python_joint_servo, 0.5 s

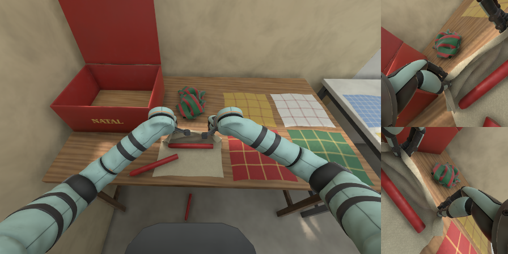R joints 45 33 -46 103 51 -93 78, 515 -89 871, 0 0 -100, 98 18 0, 0, tips 12 34 106, 19 42 106, 2 40 105. L joints 40 20 -37 100 44 -106 82, 517 73 872, 0 0 -100, -100 2 0, 0, tips 16 -38 102, 20 -46 105, 4 -42 103. Torso joints 274. Base. Head 0 46. Camera 122 0 1395, 63 0 -78, 0 -100 0
right.servo_j([0.788, 0.573, -0.810, 1.795, 0.897, -1.620, 1.362])
right.gripper.move(0.000)
right.move_thumb(0.012, 0.034, 0.106)
right.move_index(0.019, 0.042, 0.106)
right.move_middle(0.002, 0.040, 0.105)
left.servo_j([0.699, 0.345, -0.648, 1.744, 0.764, -1.848, 1.427])
left.gripper.move(0.000)
left.move_thumb(0.016, -0.038, 0.102)
left.move_index(0.020, -0.046, 0.105)
left.move_middle(0.004, -0.042, 0.103)
torso.move(0.274)
base.move(0.000, 0.000, 0.000)
head.move(0.001, 0.799)

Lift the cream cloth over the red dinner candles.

right.servo_j([0.819, 0.544, -0.821, 1.633, 0.856, -1.480, 1.258])
right.move_thumb(0.016, 0.066, 0.091)
right.move_index(0.015, 0.022, 0.096)
right.move_middle(0.005, 0.031, 0.100)
left.servo_j([0.748, 0.347, -0.667, 1.581, 0.714, -1.675, 1.345])
left.move_thumb(0.016, -0.058, 0.092)
left.move_index(0.016, -0.030, 0.097)
left.move_middle(0.004, -0.038, 0.101)
